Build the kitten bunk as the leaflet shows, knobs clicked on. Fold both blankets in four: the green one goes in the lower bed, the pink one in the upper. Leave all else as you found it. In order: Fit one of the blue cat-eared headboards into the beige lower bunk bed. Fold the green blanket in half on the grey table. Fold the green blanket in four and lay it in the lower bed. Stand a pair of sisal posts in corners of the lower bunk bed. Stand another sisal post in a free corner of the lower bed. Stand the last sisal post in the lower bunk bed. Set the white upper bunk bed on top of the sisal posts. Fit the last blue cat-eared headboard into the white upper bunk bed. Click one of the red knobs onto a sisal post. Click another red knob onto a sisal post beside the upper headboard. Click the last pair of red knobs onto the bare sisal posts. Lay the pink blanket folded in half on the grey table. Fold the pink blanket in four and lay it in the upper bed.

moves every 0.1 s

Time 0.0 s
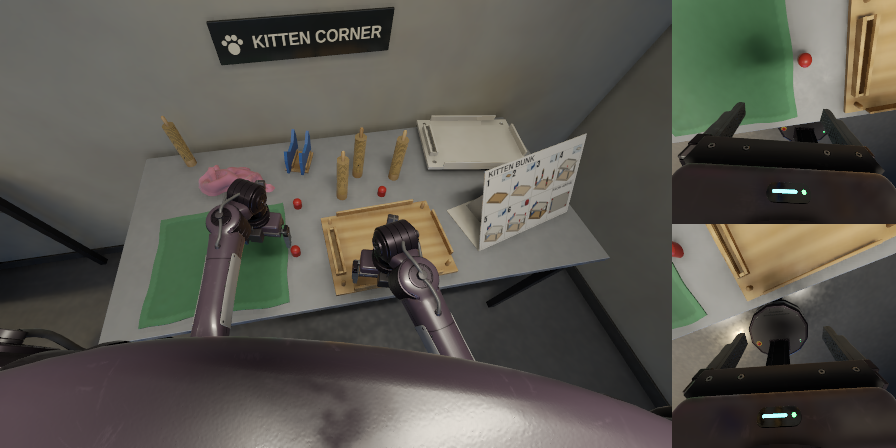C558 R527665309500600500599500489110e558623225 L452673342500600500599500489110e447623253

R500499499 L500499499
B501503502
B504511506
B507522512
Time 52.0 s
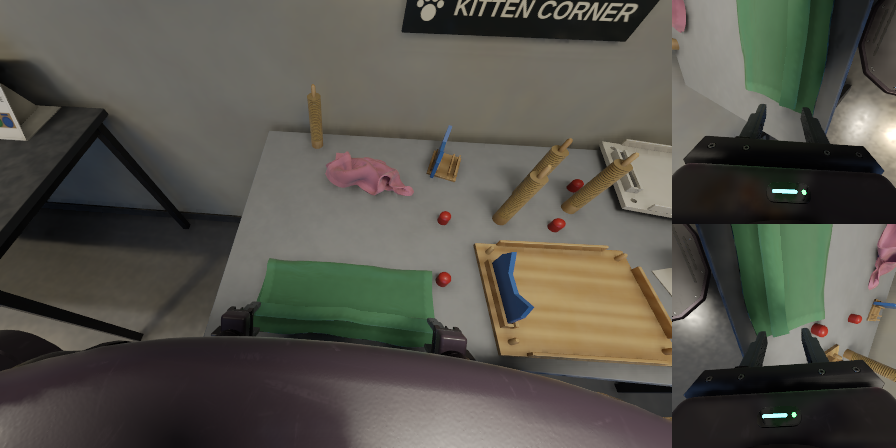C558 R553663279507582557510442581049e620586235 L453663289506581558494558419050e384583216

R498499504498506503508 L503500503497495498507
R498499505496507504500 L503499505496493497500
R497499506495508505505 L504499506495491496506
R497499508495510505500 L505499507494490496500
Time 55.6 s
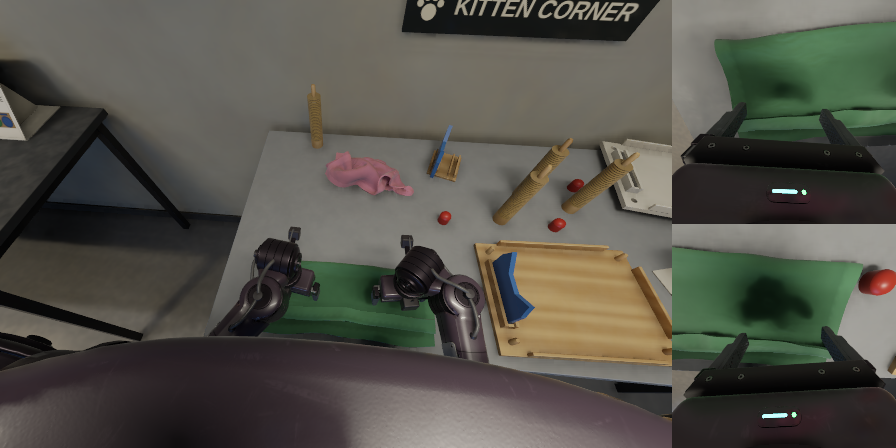C558 R537669299502600504600498504106e549621213 L473668306499600505597502475106e424619230

Le507501497
L500499499500500500500
R499500500500504501500 L502500499499497500500e507501499
R496503502498509501504 L505503501498492499504e511503502
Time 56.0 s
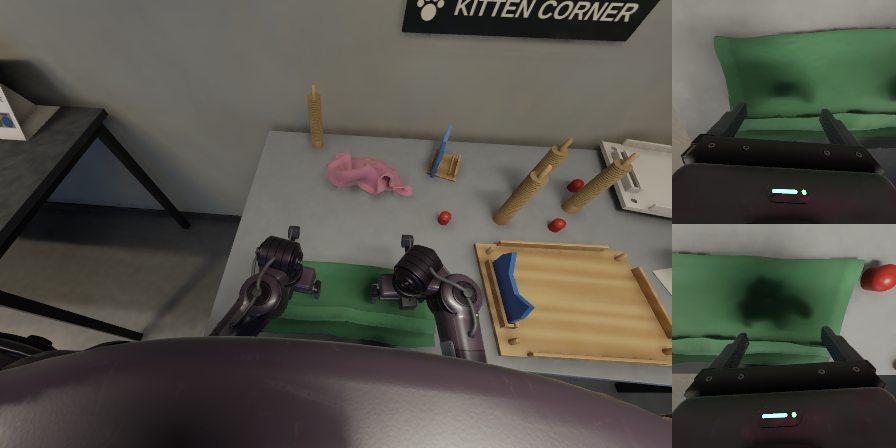C558 R537669300501600503600499499106e549621214 L474669306499600503598501479106e426620229

R495506503497509501500 L505506501497491499500
R496508502498507501500 L505508501497492499500
R498510500499505501500 L503510500499495500500
R499513499 L501512499500498500500
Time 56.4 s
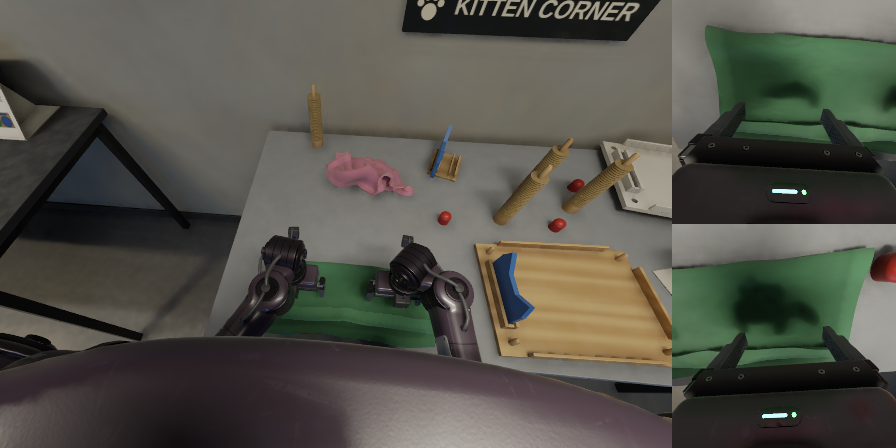C558 R535673300500600500599500489110e549621215 L476673306500600500599500489110e430621230

R500511499 L500511499
R500507499 L500508499
R500503500 L500504499
R500501499
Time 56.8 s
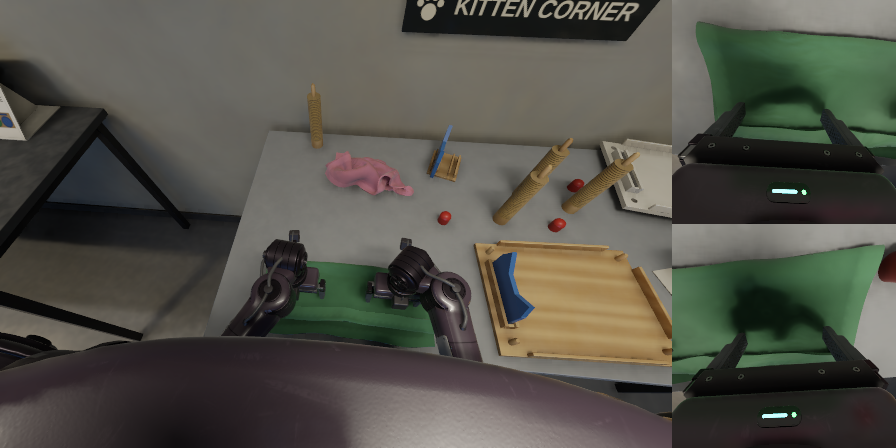C558 R535676301500600500599500489110e552622216 L476676306500600500599500489110e431621229

hold
hold
R500501499 L500501499
R500503499 L499503499
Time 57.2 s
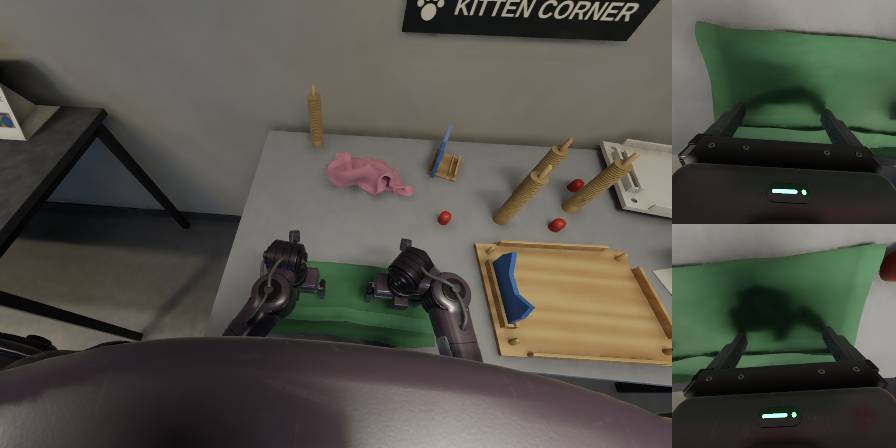C558 R535677301500600500599500489110e552622216 L476677307500600500599500489110e431621229

R500504499 L499504500
R500504499 L500504500
R500504499 L500504499
R500505499 L500504499
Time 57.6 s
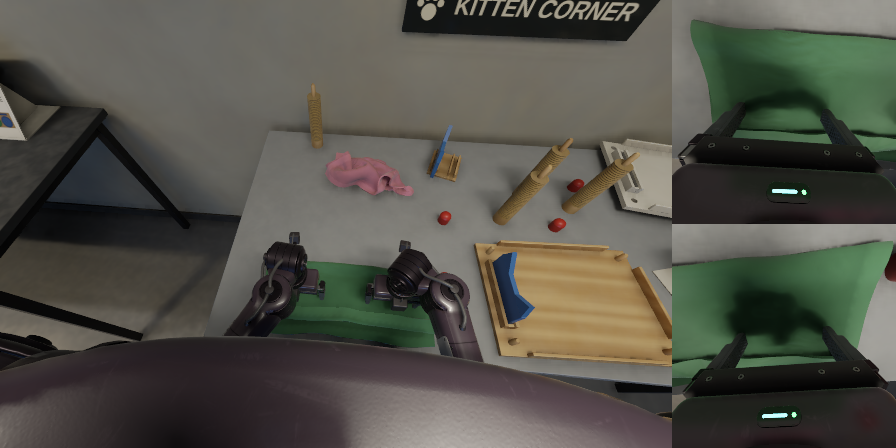C558 R535679300500600500599500489110e554622216 L475679307500600500599500489110e432621228

R500504499 L500504499
R499503499 L500503499
L500502499
R500502499
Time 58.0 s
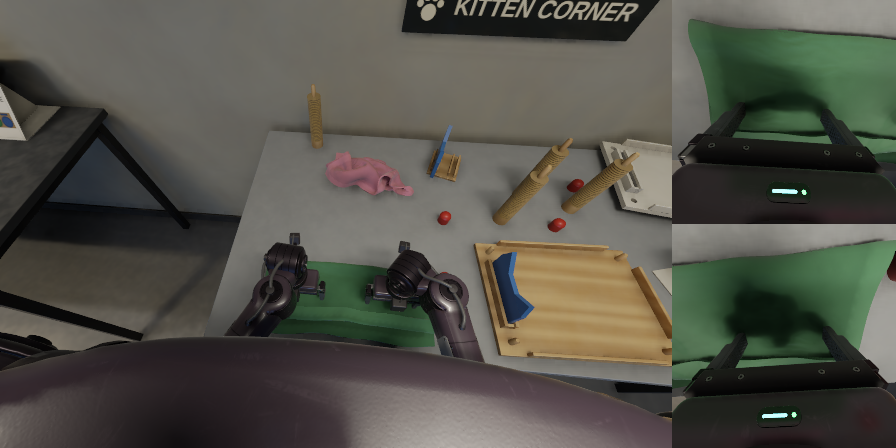C558 R535680301500600500599500489110e555622217 L475680307500600500599500489110e433621228

R500502499500500501500
hold
hold
R500501499 L500501499
R499500498 L500500498
